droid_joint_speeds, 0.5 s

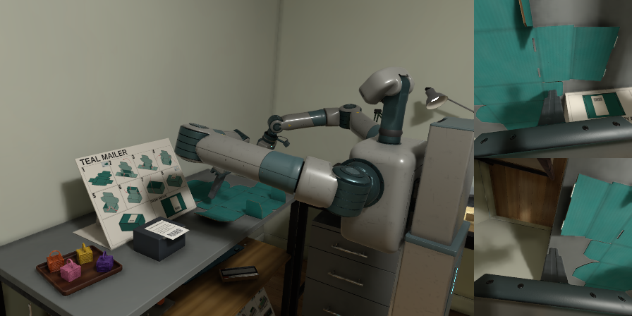R joints 107 45 -113 90 -90 63 -146, 746 -315 837, 33 5 -94, -19 98 -1, 0. L joints 102 24 -103 105 -106 80 -86, 671 85 835, 39 8 -92, -19 98 0, 0. Torso joints 542. Camera -250 1096 1369, 60 -75 -27, -77 -63 5

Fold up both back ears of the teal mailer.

[-0.11, 0.00, -0.02, 0.07, -0.20, -0.14, 0.17, 1.00, -0.09, -0.04, -0.04, -0.04, -0.11, -0.05, 0.04, 1.00, 0.000]
